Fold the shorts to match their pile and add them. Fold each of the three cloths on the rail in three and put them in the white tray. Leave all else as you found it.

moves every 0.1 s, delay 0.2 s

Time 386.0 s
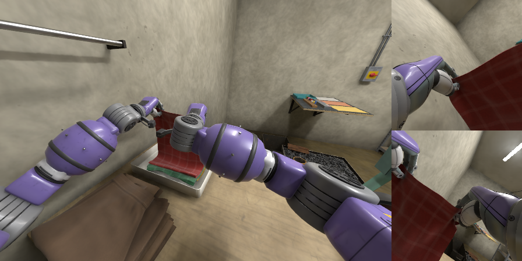C526 R503550374515568572514427566000t514548621i525550625m504555626r488547622e559553291 L461549393515568572486574434000t514450620i522445625m503446626r487452622e410563285 E507526

hold
hold
hold
hold
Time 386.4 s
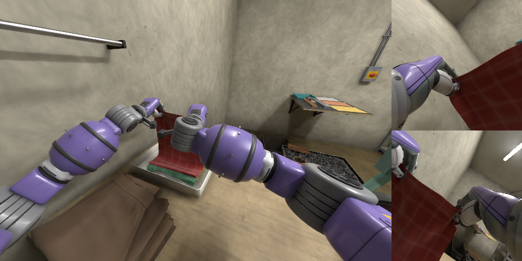C526 R503551375515568572514427567000t514548621i525550625m504555626r488547622e559553291 L461550393515568572486573434000t514450620i522445625m503446626r487452622e411564286 E507526

hold
R500498498 L498498498
R499495496 L498495496
R498491494501499500500 L497491494
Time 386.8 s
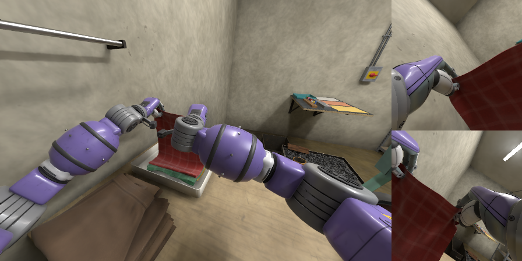C526 R503551375515568572514427566000t514548621i525550625m504555626r488547622e559553291 L461550393515568572486574434000t514450620i522445625m503446626r487452622e411564286 E507526

R497489492 L496489492501500500500
R496488491501500500500e501493501 L496488491502499500500
R495488490502500499500 L495488490
R496488489 L495487490501500500500
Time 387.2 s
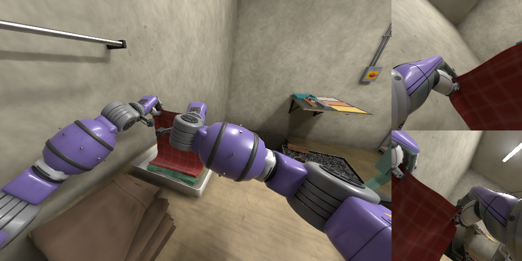C526 R502548373514567573513426566000t514548621i525550625m504555626r488547622e560552291 L460546391515567572486574434000t514450620i522445625m503446626r487452622e409563285 E507526

R496488489501499500500 L495487489502500499500
R496488489501499500500 L495488489
R495489489 L494489489502499500500
R495489488502500500500 L494488489
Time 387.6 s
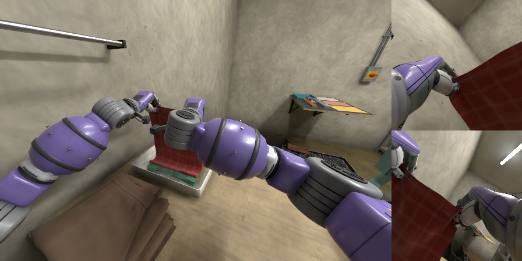C526 R500543368514566574513425564000t514548621i525550625m504555626r488547622e559550291 L459541387515565574487576436000t514450620i522445625m503446626r487452622e406562283 E507526

R495488488 L494489488501499500500
R495488488501499499500 L495488488
R495488488501499499500e500492501 L494488488501499500500
R495489488e499492501 L494488488
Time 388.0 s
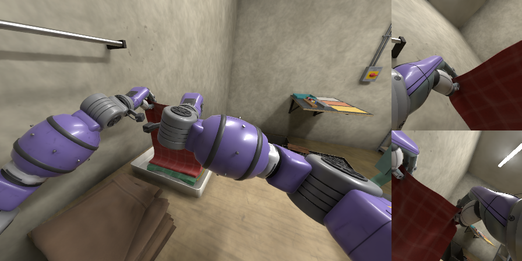C526 R498538363514564576512423563000t514548621i525550625m504555626r488547622e559548292 L456536382514564576488577437000t514450620i522445625m503446626r487452622e403561281 E507526

R494490487501500500500e498494501 L494490487501500500500
R494493487501499500500 L494492487502500500500
R494496486501499500500 L494495487
R495500485501500500500 L494499487
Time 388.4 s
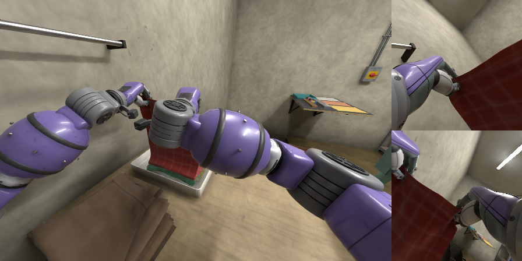C526 R496533358514563577511422562000t514548621i525550625m504555626r488547622e558545292 L454532377513563577489578438000t514450620i522445625m503446626r487452622e399559278 E507526

R494504484 L494502486
R493507486 L493504487
R495508488 L494505490
R498508496 L498506498
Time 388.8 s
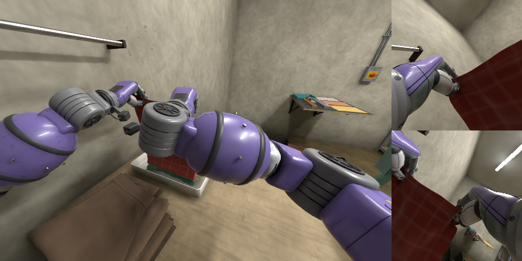C526 R493533352513561578511421561000t514548621i525550625m504555626r488547622e556546292 L452531371513562578489579439000t514450620i522445625m503446626r487452622e395559274 E507526

R503507504 L502506506
R506507511 L505507511
R507508514499500500500e507501499 L506508513e507503508
R506509513 L505509514499500500500
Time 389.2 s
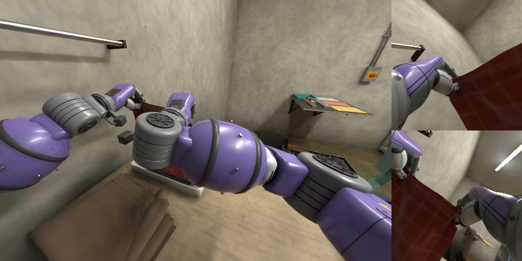C526 R492536350513561578511421561000t514548621i525550625m504555626r488547622e556548292 L451533369513562578489579439000t514450620i522445625m503446626r487452622e394560272 E507526

R506510512499501500500 L505510513
R506511512 L505511512499500500500
R506512512499501500500 L505512512499501500500
R506512512499500500500 L505512512499501500500
